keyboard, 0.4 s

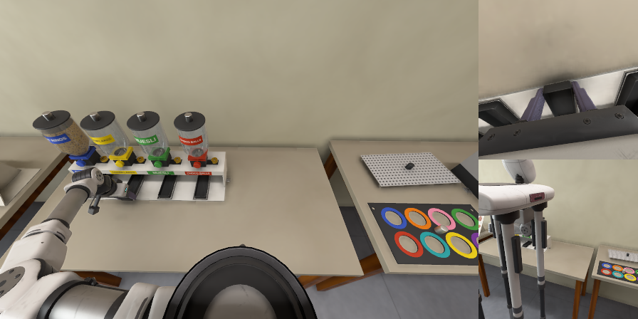R -491 701 401, 0 97 26, -100 0 1, 52. Base. Head 1 49. Camera 730, 0 75 66, 100 0 0

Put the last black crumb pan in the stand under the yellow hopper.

> a1 r14 w17 x4
